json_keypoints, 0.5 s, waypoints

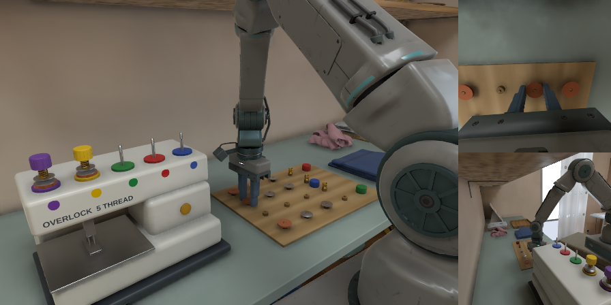R 542 -111 26, 1 1 -100, 100 8 1, 32. Base. Camera -44 329 418, 79 -51 -34, -55 -83 -2
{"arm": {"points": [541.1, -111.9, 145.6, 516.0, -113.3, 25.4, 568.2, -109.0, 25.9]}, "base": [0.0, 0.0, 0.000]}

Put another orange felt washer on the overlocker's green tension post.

{"arm": {"points": [537.7, -99.1, 201.6, 517.0, -100.2, 81.4, 560.6, -96.5, 81.8]}, "base": [-0.1, 0.0, 0.000]}
